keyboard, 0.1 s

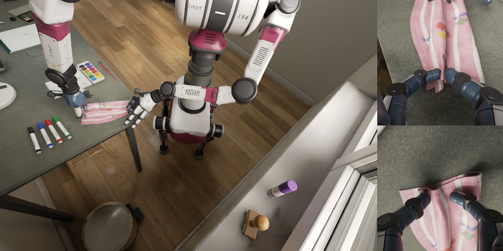R -380 699 494, -1 100 1, -19 -1 98, 25, tips 0 -22 144, 23 102 129, 0 21 146, -23 100 131. L -191 704 536, -82 56 -14, -18 -2 98, 2, tips 0 15 142, 23 -93 137, 0 -5 141, -23 -93 137. Camera 718, 12 83 55, 99 -15 0

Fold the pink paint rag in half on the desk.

R> z8 thumb 0 -1 0 middle 0 1 0 L> z4 thumb 0 1 2 index 0 2 2 middle 0 -2 1 ring 0 1 1
